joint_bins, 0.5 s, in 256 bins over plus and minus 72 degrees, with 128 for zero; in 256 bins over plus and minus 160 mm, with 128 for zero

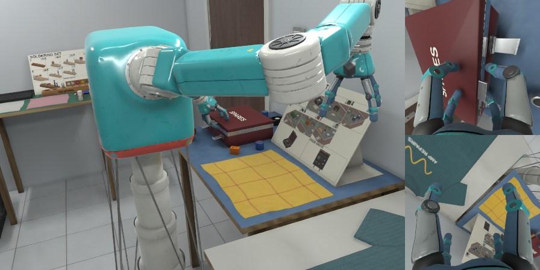R joints 67 80 -48 101 -82 103 128, 438 -398 344, 0 0 -100, 0 100 0, 126, tips 0 -73 123, 72 0 123, 0 72 123, -72 0 123. L joints 35 79 -74 134 -160 61 -47, 365 341 84, 53 2 -85, -57 -74 -37, 64, tips 0 39 123, 39 0 123, 0 -39 123, -38 0 123. Torso joints 526. Base. Camera -101 -1057 620, 25 89 -37, 95 -30 -7

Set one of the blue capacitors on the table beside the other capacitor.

128 128 128 128 128 128 128 255 128 128 128 128 128 128 128 128 128 128 128 128 126 130 128 132 125 130 130 131 128 128 128 128 128 128 128 128 128 127 128 128 128 128 128 128
